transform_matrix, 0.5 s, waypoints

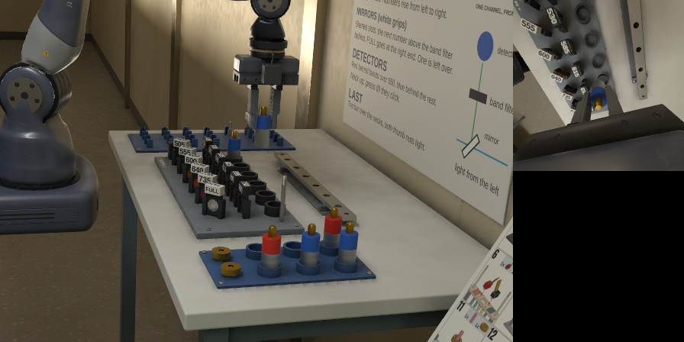R 461 -145 160, 0 -1 -100, 100 0 0, 27. Base. Camera 37 -1519 505, 28 91 -29, 96 -27 6
matrix: -0.003 1.000 -0.005 0.461 1.000 0.003 -0.013 -0.145 -0.013 -0.005 -1.000 0.160; gripper: 0.027
base: 0.000 0.000 0.000

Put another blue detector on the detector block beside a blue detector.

matrix: -0.002 1.000 0.005 0.465 1.000 0.002 -0.007 -0.020 -0.007 0.005 -1.000 0.153; gripper: 0.001
